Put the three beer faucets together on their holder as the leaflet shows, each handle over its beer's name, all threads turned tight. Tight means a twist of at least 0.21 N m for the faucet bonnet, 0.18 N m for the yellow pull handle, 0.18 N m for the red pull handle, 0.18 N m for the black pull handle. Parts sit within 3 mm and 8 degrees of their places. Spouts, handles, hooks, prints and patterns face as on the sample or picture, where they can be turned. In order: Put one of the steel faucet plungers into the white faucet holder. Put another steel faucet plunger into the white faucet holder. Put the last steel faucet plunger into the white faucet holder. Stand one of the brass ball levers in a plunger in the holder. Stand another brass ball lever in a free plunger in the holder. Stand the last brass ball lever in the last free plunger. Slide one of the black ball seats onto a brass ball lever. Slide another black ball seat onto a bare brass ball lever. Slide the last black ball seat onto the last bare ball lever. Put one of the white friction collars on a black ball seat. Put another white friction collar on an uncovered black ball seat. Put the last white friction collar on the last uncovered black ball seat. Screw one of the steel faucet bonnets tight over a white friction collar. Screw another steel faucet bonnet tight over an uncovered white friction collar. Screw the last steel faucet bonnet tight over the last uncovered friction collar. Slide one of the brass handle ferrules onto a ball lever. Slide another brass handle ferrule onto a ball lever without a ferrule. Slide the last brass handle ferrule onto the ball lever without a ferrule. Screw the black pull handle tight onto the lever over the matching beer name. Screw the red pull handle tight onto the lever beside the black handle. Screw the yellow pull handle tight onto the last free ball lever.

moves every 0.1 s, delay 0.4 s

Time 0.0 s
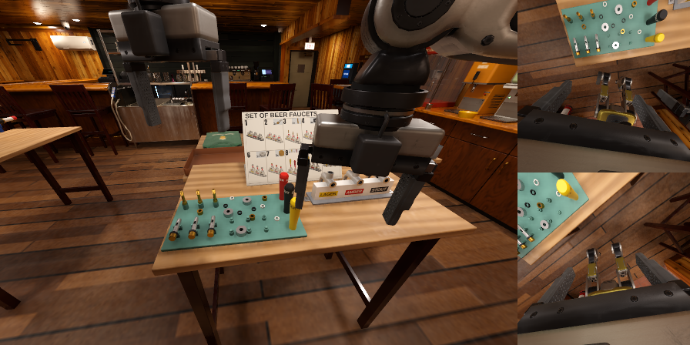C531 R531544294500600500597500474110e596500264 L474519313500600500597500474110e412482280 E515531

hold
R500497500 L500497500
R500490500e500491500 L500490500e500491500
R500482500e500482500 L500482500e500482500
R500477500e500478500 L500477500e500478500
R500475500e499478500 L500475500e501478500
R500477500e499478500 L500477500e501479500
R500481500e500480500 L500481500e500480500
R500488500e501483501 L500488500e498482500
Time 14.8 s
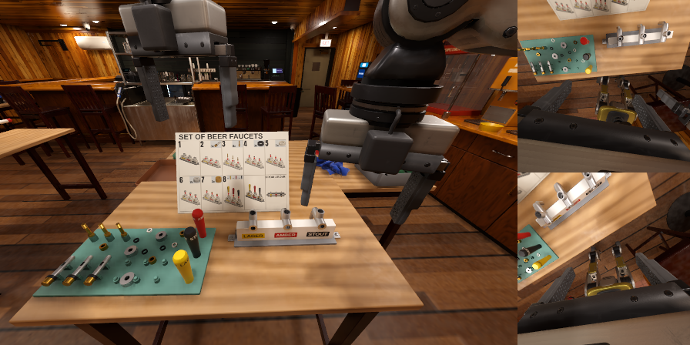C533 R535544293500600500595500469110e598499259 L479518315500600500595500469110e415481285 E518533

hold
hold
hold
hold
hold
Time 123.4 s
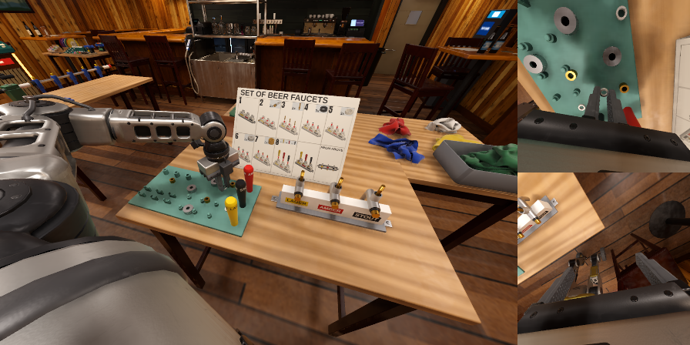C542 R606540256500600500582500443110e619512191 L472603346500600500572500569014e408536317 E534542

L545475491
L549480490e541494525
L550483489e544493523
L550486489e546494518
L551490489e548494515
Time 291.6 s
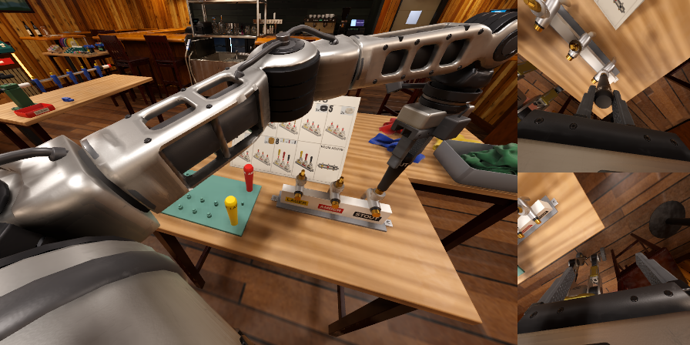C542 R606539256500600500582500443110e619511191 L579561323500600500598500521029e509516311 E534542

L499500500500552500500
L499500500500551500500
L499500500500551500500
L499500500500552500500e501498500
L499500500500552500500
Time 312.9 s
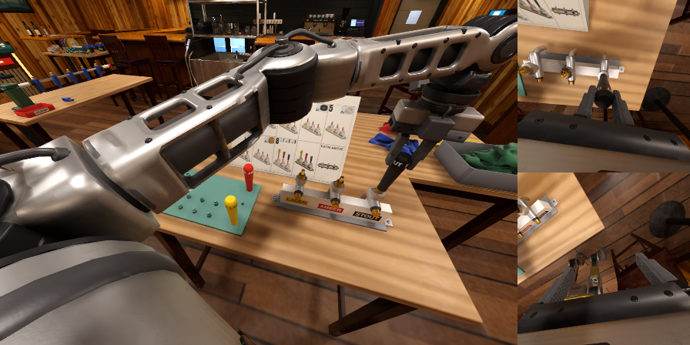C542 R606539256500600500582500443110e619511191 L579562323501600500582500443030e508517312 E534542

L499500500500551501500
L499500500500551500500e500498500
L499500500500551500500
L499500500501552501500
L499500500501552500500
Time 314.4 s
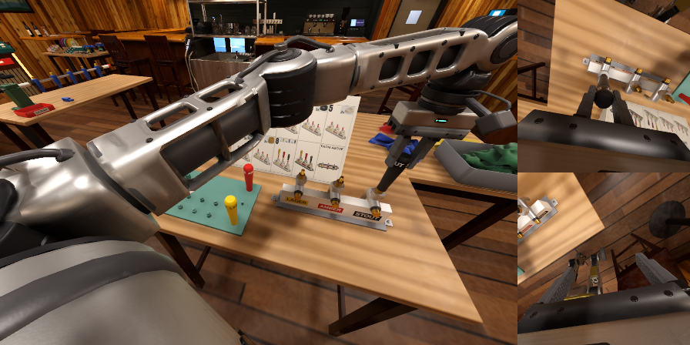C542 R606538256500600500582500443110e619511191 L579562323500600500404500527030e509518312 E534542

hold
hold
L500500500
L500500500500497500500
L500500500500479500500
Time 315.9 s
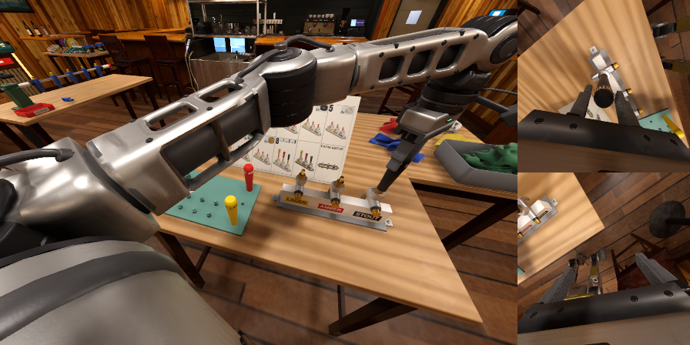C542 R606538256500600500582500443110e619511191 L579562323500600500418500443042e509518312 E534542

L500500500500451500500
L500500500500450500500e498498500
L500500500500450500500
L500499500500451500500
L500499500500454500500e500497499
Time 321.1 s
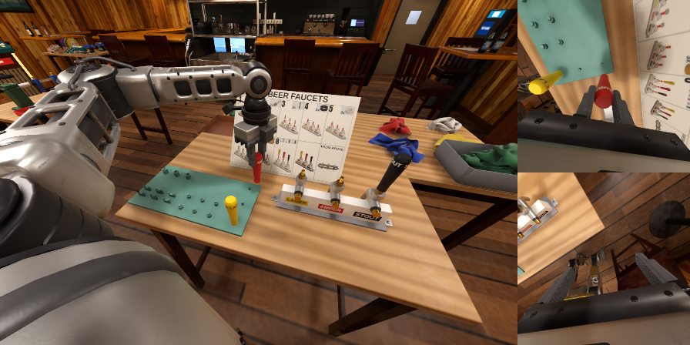C542 R606539256500600500582500443110e619511191 L501577347500600500568500573030e429525330 E534542

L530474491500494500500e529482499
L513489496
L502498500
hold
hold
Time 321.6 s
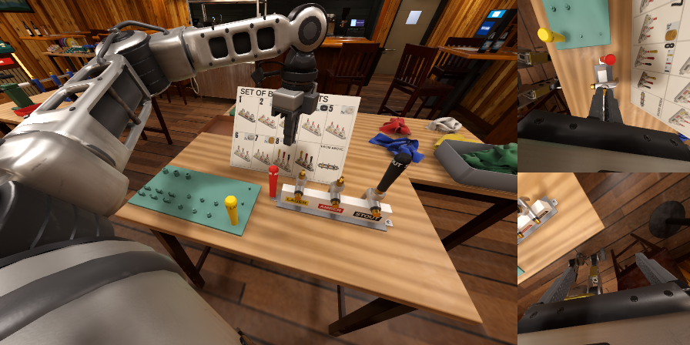C542 R606539256500600500582500443110e619511191 L522557340500600500558500582000e449515333 E534542

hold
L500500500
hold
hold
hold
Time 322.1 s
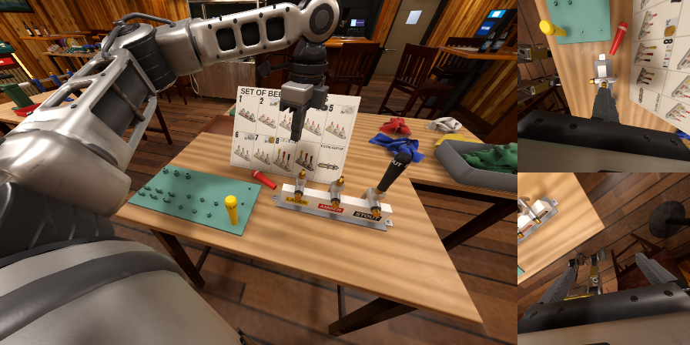C542 R606538256500600500582500443110e619511191 L523555340500600500557500582000e453513333 E534542

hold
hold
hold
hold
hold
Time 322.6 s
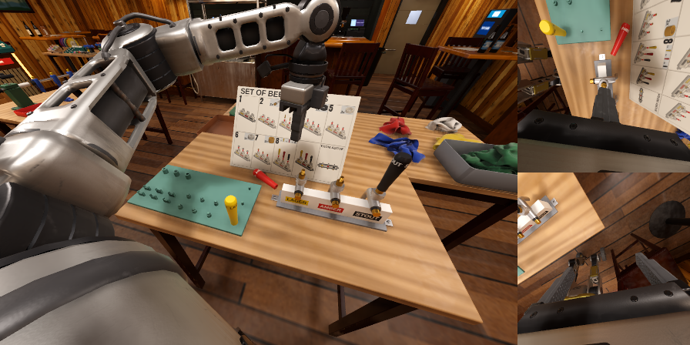C542 R606538256500600500582500443110e619511191 L523555340500600500557500582000e453513333 E534542

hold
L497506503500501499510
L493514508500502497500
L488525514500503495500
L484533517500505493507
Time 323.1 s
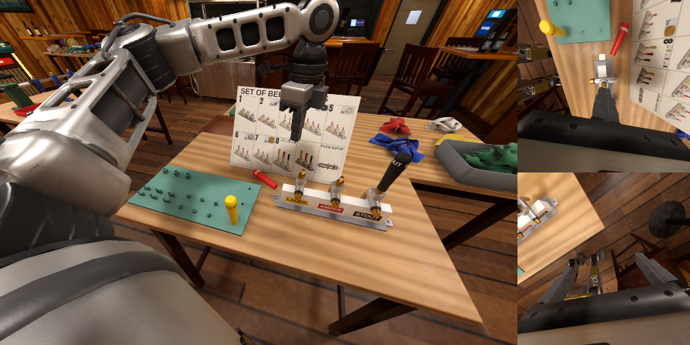C542 R606538256500600500582500443110e619511191 L523555340500600500557500582000e453513333 E534542

L481537520500506492500
L480539521500506491508
L480540521500506491500
L480539521499506491507
L480539521499505491500e476515492
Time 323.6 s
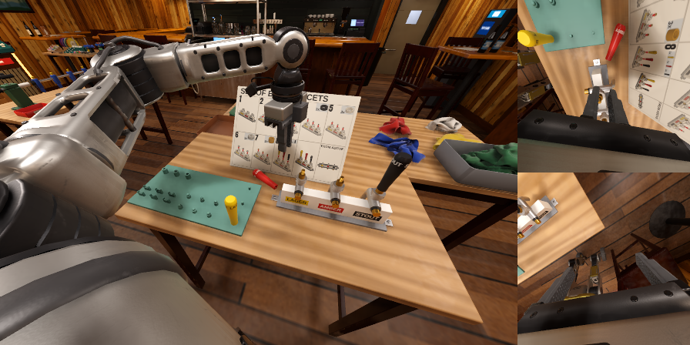C542 R606538256500600500582500443110e619511191 L516569347510600500562494578017e441522333 E534542

L480539520499505492506
L482536519499504493500
L485531516499504493500
L491522511
L496514506500501498500
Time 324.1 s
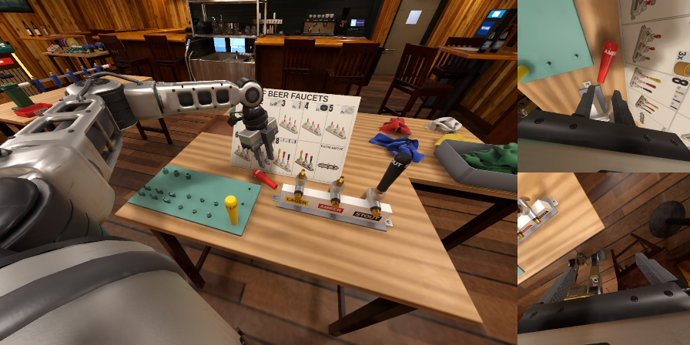C542 R606538256500600500582500443110e619511191 L506589358525597497568485572038e428531330 E534542

L500507502
L501504500
L501502500
hold
hold
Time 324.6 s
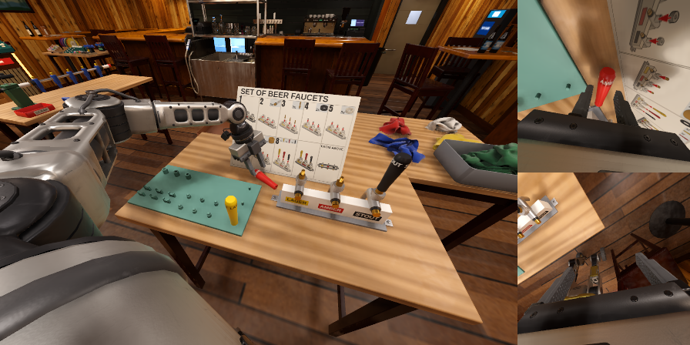C542 R606539256500600500582500443110e619511191 L501602364533594494570480569038e424537328 E534542

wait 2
L502507501
L504514501
L504516501
L503514501
L503509501
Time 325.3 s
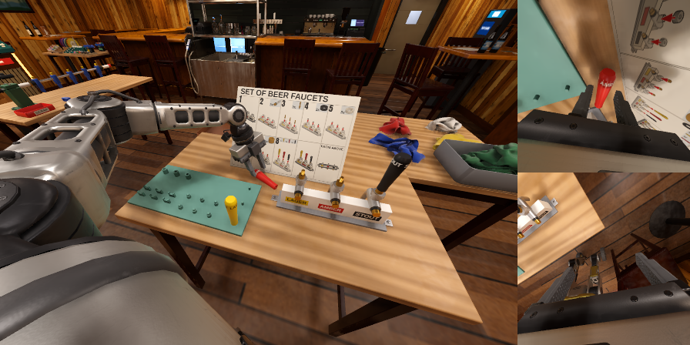C542 R606539256500600500582500443110e619511191 L501603364533594494570480569038e424537328 E534542

L502506501
hold
hold
L500500500500500500462
hold
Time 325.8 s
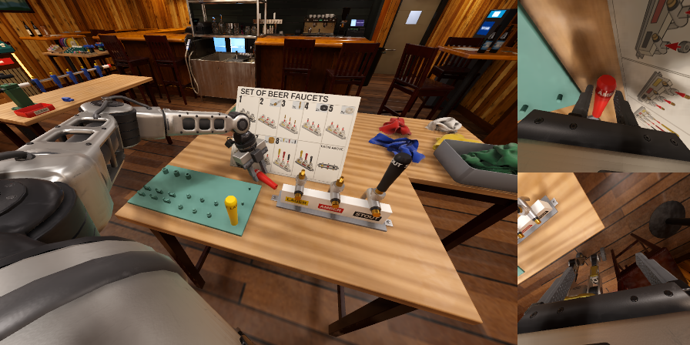C542 R606539256500600500582500443110e619511191 L503610365533594494570480569038e427540329 E534542

hold
hold
hold
hold
L498492499
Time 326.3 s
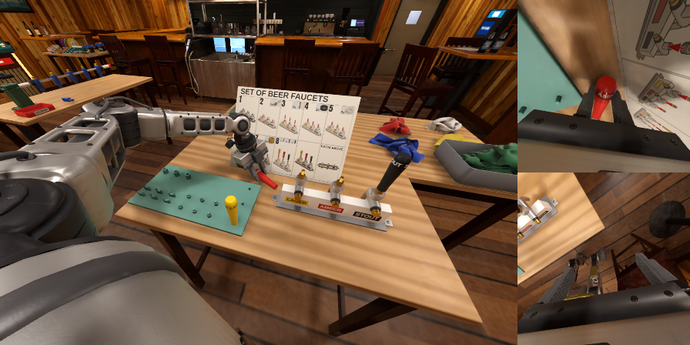C542 R606539256500600500582500443110e619511191 L503611365533594494570480569029e428540329 E534542

L496484498
L494476497
L494473496500502500500e491488497
L498474495502508503500e498488500
L504479494505513505500e505491503
L507483495507516506500e509491505
L508486495507517506500e511494505
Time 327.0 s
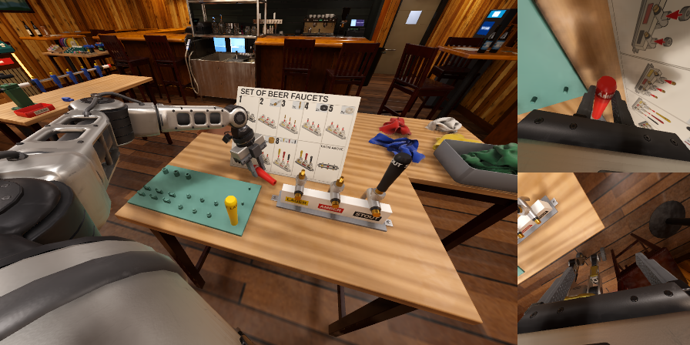C542 R606539256500600500582500443110e619511191 L501603364533594494570480568029e425538328 E534542

L508487495507516505500e509496504
L508487495507516505500e509494504
L508487496508516504500e509493503
L509487496508517504500
L509487495508517503500
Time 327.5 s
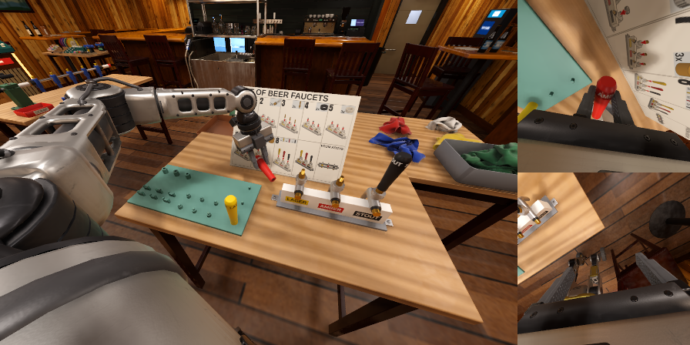C542 R606538256500600500582500443110e619511191 L504592361522597497587481545029e427533329 E534542

L510487496508516502500
L509487496509516502500
L510486496509516502500
L510486496509516501500
L510487496508516500500
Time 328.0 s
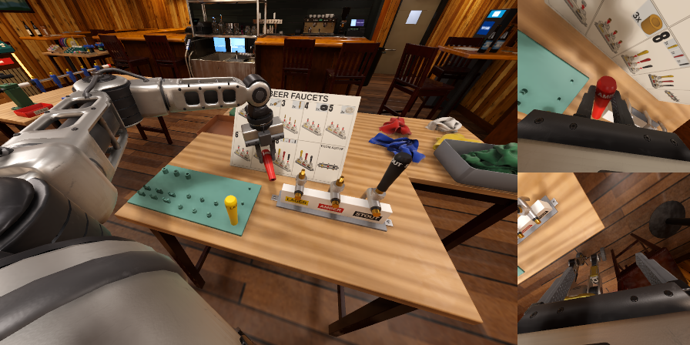C542 R606538256500600500582500443110e619511191 L508585359516599506598483513029e431530331 E534542

L510486496508516500500
L511486496509516499500
L511487495509516498500
L511487495509516498500e499493499
L511486496508516498500
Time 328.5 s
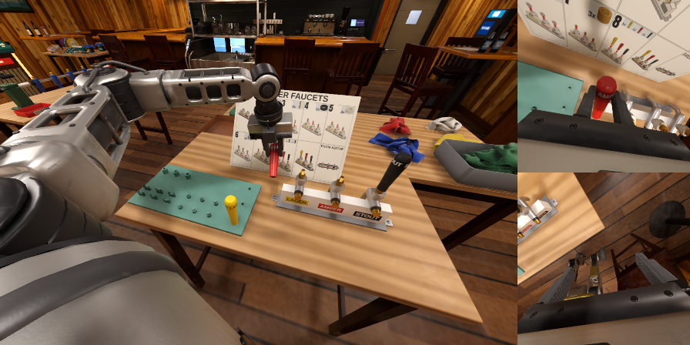C542 R606538256500600500582500443110e619511191 L514578357518597518597486480029e434527332 E534542

L511486495508515497500
L511485495508515496500
L511485495508516496500
L512486495508516496500
L512486495507515495500
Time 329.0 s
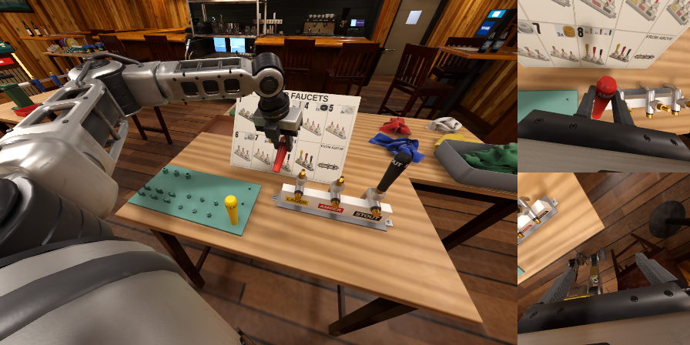C542 R606538256500600500582500443110e619511191 L520571354528592527585489449029e433524331 E534542

L512486494507515494500
L512486493507516494500
L512486493506516493500
L512487494505516493500
L512487493505515493500
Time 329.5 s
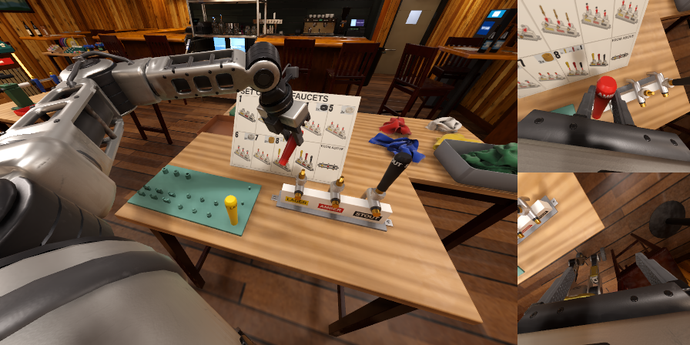C542 R606538256500600500582500443110e619511191 L526563351544585530566492425029e431524330 E534542

L513488492505515492500
L513490492505515492500
L513491492504515492500e498501499
L514493491503516492500
L514494490502516492500
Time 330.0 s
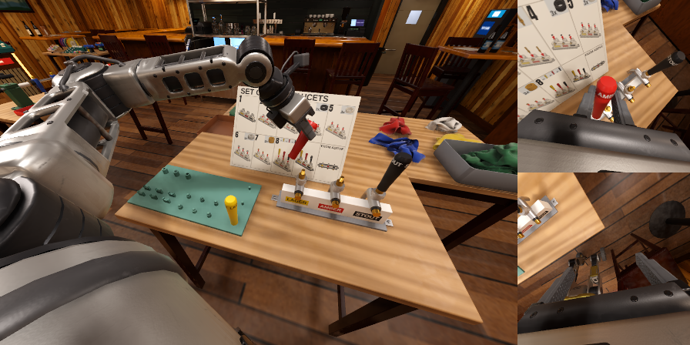C542 R606538256500600500582500443110e619511191 L533555347562575523540495408029e428525329 E534542

L514496489502516491500
L514497490502515491500
L514498489501515491500
L515499489500515491500
L515501488500516491500
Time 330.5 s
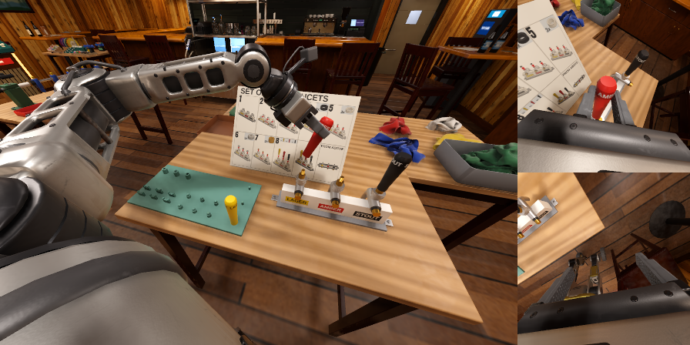C542 R606538256500600500582500443110e619511191 L541551342577563506510497401029e427527329 E534542

L515502488500516491500
L514502488499515491500
L514502488498515491500
L513502488498514492500
L512503489498513493500e517514502
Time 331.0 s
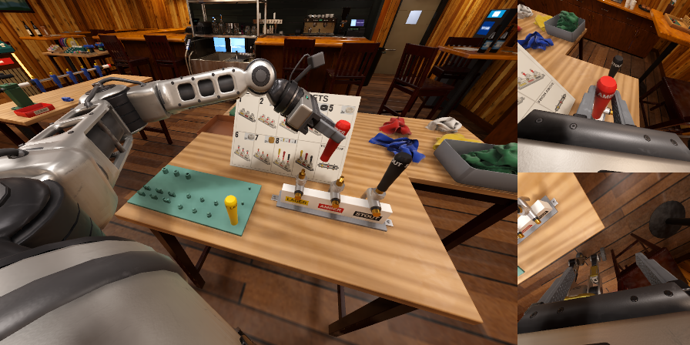C542 R606538256500600500582500443110e619511191 L549551336585549482480498402029e431534331 E534542

L508505493499509495500
L504506496499505497500
L502505498
L500504499
L500502500
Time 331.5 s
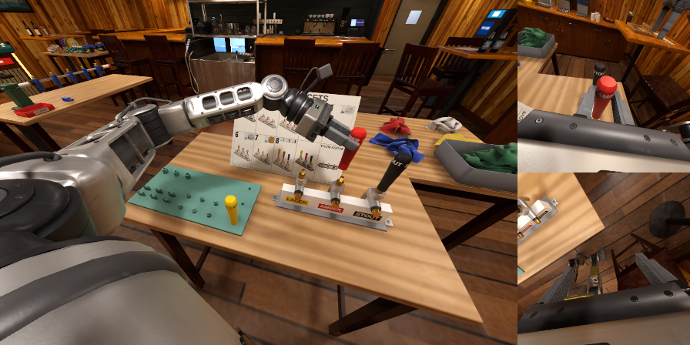C542 R606538256500600500582500443110e619511191 L556552330584535458455500411029e441543332 E534542

hold
hold
L500500500
hold
hold
L499504500500501500500
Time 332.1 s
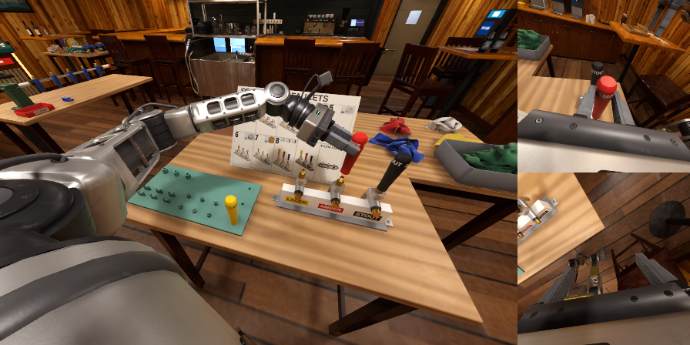C542 R606538256500600500582500443110e619511191 L557554329583533456453500412029e443546332 E534542

L499507500
L500507500
L500506500
L500504500
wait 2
L500502499
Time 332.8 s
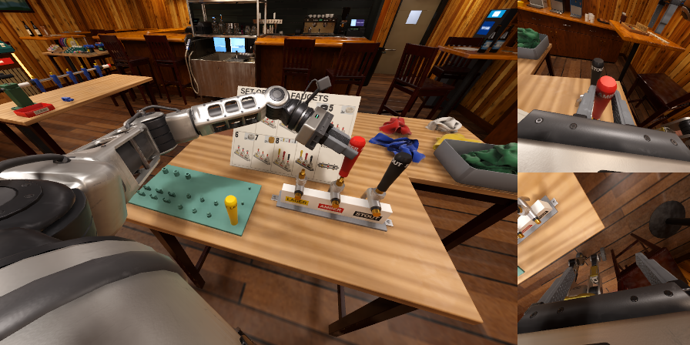C542 R606538256500600500582500443110e619511191 L557557329583533455452500412029e443547332 E534542

L500505499
L500506500
L501505500
L500505500
L500505500
L500503500
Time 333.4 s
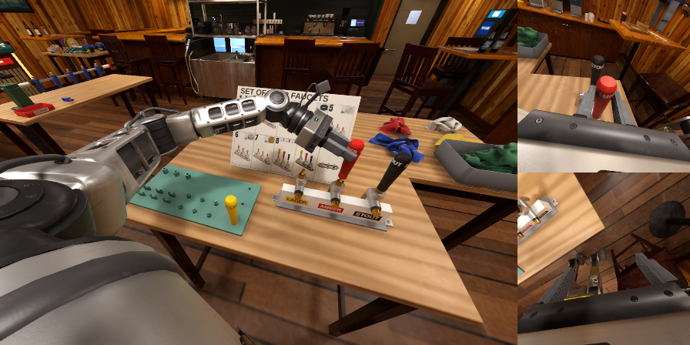C542 R606538256500600500582500443110e619511191 L557559329583533455452500412029e443548332 E534542

hold
hold
L500502500501507500500
L500502499501514500500
L500502499501516500500
L500502499500516500500e526498503
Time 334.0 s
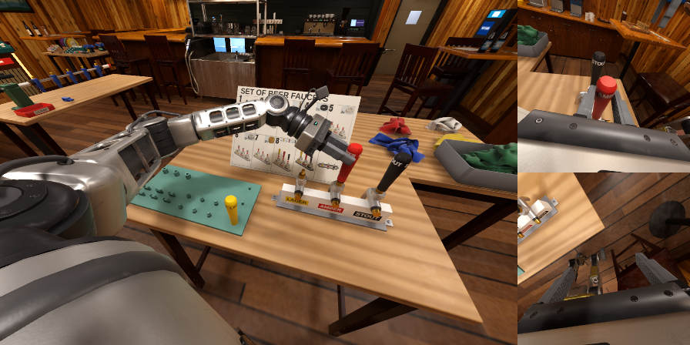C542 R606538256500600500582500443110e619511191 L557561329583533455452500412029e443549332 E534542

L500502499500517499500
L499502499501517499500
L499502499501517500500
L500502500501516500515
L500501500500510500500
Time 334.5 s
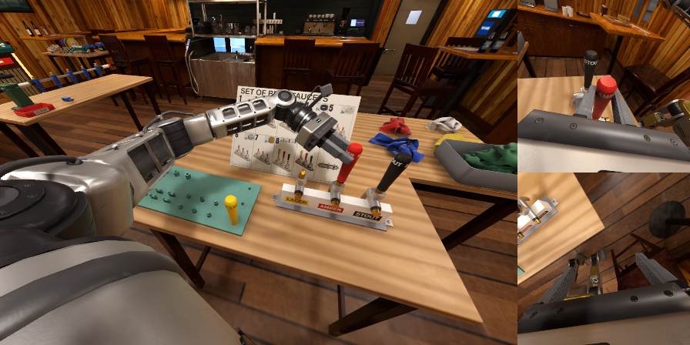C542 R606538256500600500582500443110e619511191 L557561329571533438434500425029e453550333 E534542

hold
L499500500
L500500500501499500500
L500501500503499501500
L500501500505498503500
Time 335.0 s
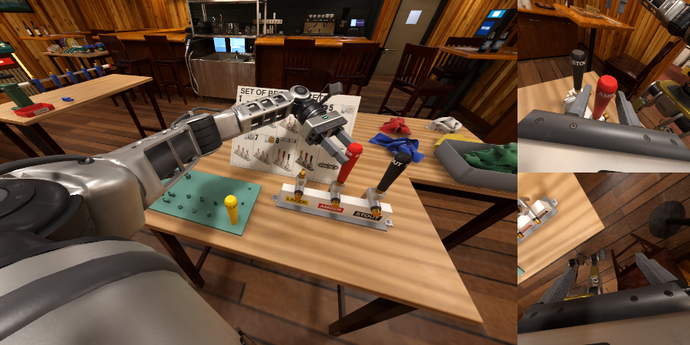C542 R606538256500600500582500443110e619511191 L556561328551533420416499446044e468548332 E534542

L501500500508496506500
L502500500511494508500e489484504
L502500500513493509500
L501501501514494510500
L501500501513494511500
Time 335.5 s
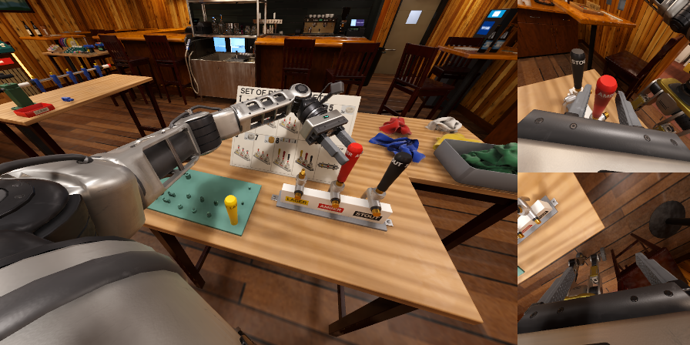C542 R606538256500600500582500443110e619511191 L556561328551537423417500445044e467547333 E534542

L501500501513493511500
L500500501513493511500
L500500501512493512500
L500499501512493512500
L500499501512494512500e507476498
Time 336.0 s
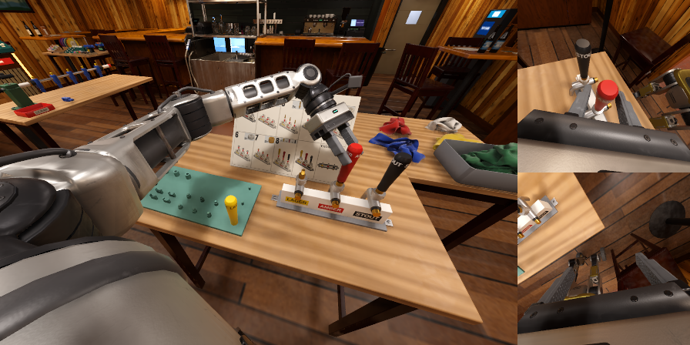C542 R606538256500600500582500443110e619511191 L557562329550563440424500436044e463538334 E534542

L500499500511494513500
L499499501511493513500
L499499500510494513500
L498499500510494513500
L499498501510493514500
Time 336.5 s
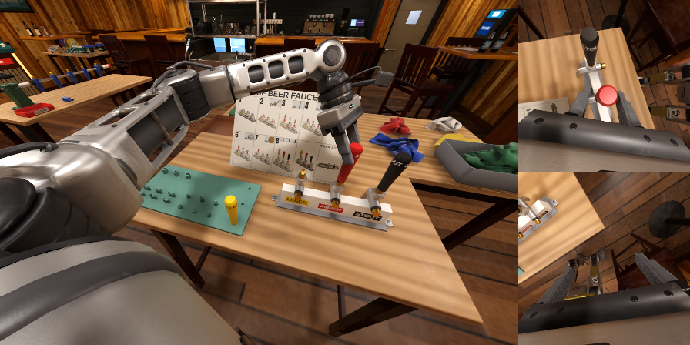C542 R606538256500600500582500443110e619510191 L557561329540584464433501426044e465526334 E534542

L499497501510493514500
L498498500509494513500
L498498500508495512500
L499498500505496510500
L499499500503497506500
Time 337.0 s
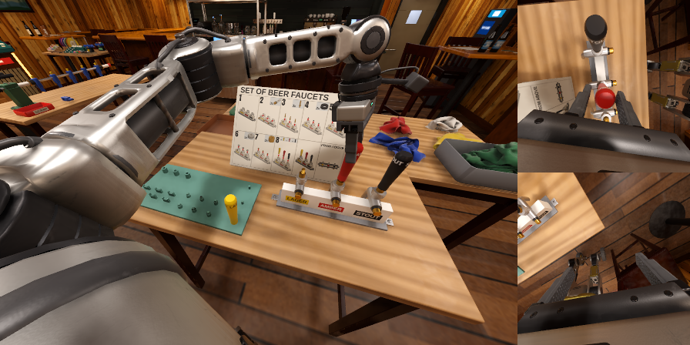C542 R606537256500600500582500443110e619510191 L557560329520597486443500418044e474516331 E534542

hold
L500500500501500501500
L500500500
hold
L500500500500500500460
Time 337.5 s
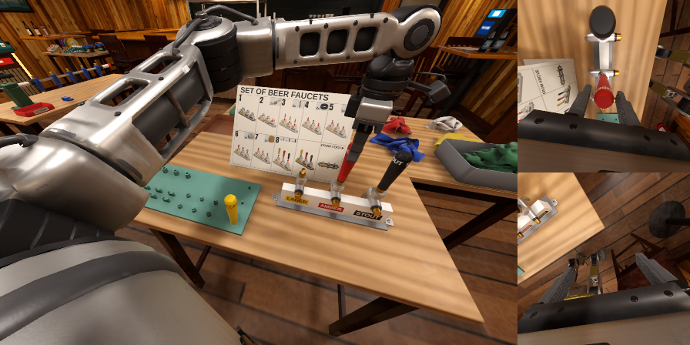C542 R606537256500600500582500443110e619510191 L556559329501600499450500413044e483511327 E534542

L500500500500500500460
L500500500500500500464
hold
hold
hold
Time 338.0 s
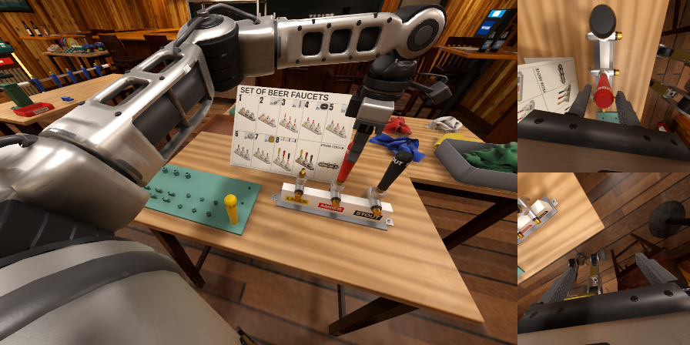C542 R606537256500600500582500443110e619510191 L556559329500600500451500413036e484511327 E534542

L500501500499504500500
L500501500499522500500e499500501
L500501500499542500500
L500501500499551500500
L500501500500553500500e500506502
L500501500500553500500
L500501500500553501500e501503500
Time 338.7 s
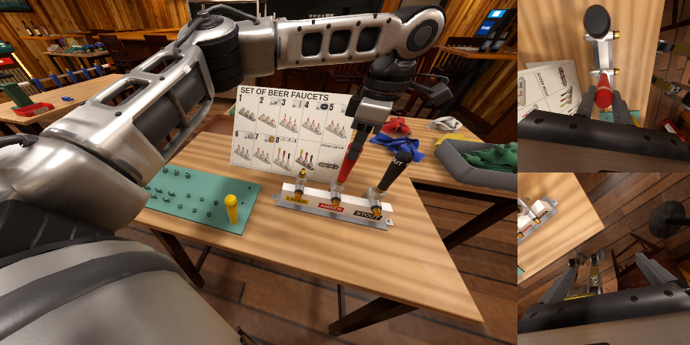C542 R606538256500600500582500443110e619510191 L556559330500600500439500421030e484511327 E534542

L500501500500553501500
L500501500500553501500
L500501501500553501500e501502500
L500501501500553501500
L500501501500553500500
